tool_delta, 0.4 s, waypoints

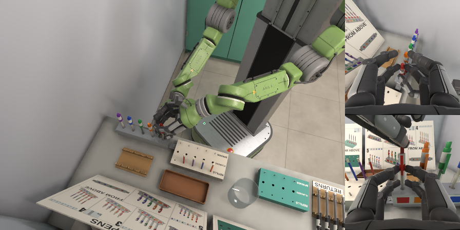R -48 750 369, -31 0 -95, -95 0 31, 7, tips 19 -12 146, 18 11 146, -18 11 146, -18 -11 146. L -53 661 365, -85 53 -3, -3 0 100, 19, tips 18 18 147, 18 -18 146, -18 -11 149, -18 12 149. Base. Camera 833, -1 86 51, 100 2 0

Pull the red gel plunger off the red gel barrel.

R500501499499500500493t500515493i500478489m500479490r500521489 L514500491499501500501i500499501m500518492r500482492 B500500500
